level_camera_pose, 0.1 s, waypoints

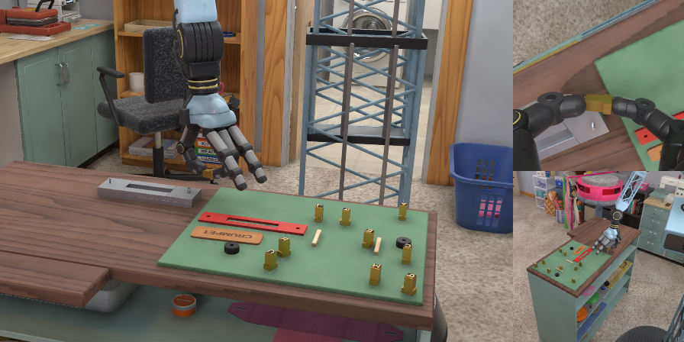R -85 514 1343, 8 99 -7, 74 -11 -66, 26, tips 0 -26 157, 30 117 163, 0 23 160, -30 119 162. Camera 1359, 1 35 94, 100 -3 0
R479628586508599493574489434026t500500500i500500500m500500500r500500500

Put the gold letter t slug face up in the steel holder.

R482628585507599492558489419012t500507497m500489496
